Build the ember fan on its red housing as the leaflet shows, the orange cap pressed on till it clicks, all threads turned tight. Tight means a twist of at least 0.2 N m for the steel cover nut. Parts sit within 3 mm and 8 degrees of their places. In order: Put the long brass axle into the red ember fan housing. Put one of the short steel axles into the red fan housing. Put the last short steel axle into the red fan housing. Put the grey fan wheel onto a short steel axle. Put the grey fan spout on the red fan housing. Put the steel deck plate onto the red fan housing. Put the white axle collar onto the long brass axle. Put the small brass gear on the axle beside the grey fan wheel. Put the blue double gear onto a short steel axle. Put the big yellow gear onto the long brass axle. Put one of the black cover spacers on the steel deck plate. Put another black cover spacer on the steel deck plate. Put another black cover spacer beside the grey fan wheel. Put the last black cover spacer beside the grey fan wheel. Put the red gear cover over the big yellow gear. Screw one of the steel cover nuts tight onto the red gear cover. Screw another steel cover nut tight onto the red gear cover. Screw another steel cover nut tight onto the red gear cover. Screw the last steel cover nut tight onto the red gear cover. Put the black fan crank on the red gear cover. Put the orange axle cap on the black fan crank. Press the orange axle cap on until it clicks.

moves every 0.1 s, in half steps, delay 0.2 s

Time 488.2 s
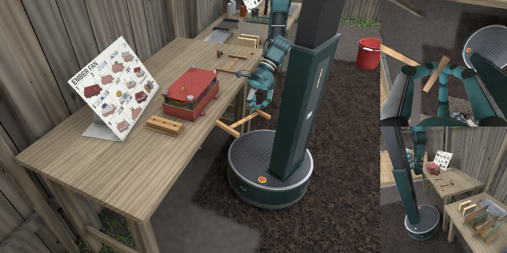C538 R550656476486598488574519565007t500478652i506503651m494504648e583636549

R500456500e500458500
R500458500e500458500
R500460500e500458502
R500456500e500458502
R500456502e500458500
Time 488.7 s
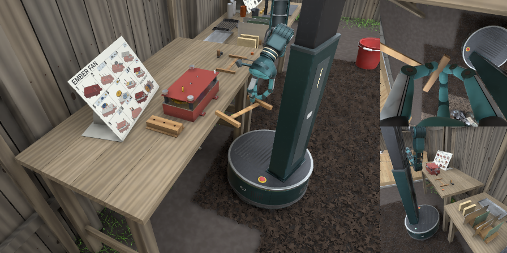C538 R550644476486598488574519565007t500478652i506503651m494504648e583625549

R500458500e500460502
R500460500e500458502
R500458500e500458502
R500460500e500458502
R500466500e501460506
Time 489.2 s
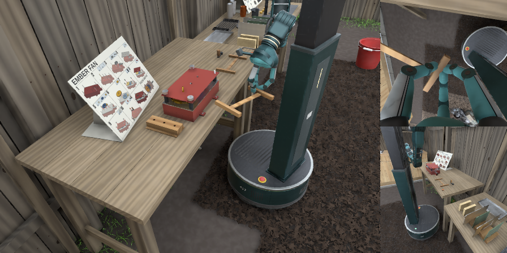C538 R549633476486598488574519565007t500478652i506503651m494504648e583613549

R500474500e501466506
R500482500e501478504
R500488502e500490502
hold
R500498500
